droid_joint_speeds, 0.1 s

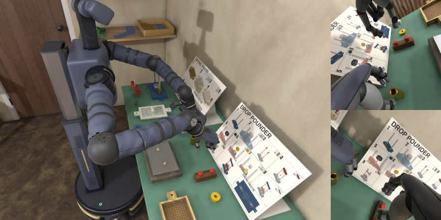R joints 103 93 -109 115 70 -50 29, 471 -441 152, 1 1 -100, 100 0 1, 40, tips 15 20 125, 24 75 126, 6 74 125, -10 40 66, -21 39 60. L joints 76 -16 -92 61 65 -50 22, 495 -281 82, -1 1 -100, -49 87 1, 40, tips 15 -19 125, 24 -74 125, 6 -74 126, -10 -41 66, -21 -39 60. Torso joints 683. Base. Camera 125 -992 837, 22 76 -61, 96 -26 2

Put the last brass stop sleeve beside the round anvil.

[0.00, 0.00, 0.00, -0.01, 0.01, 0.00, -0.01, 0.58, 0.000, 0.000, 0.000, 0.000, 0.000, 0.000, 0.000, 0.000, 0.000, 0.000, 0.000, 0.000, 0.000, 0.000, 0.000, 0.00, -0.01, 0.00, -0.01, 0.00, 0.00, 0.00, 0.58, 0.000, 0.000, 0.000, 0.000, 0.000, 0.000, 0.000, 0.000, 0.000, 0.000, 0.000, 0.000, 0.000, 0.000, 0.000, 0.000, 0.000, 0.000, 0.00]
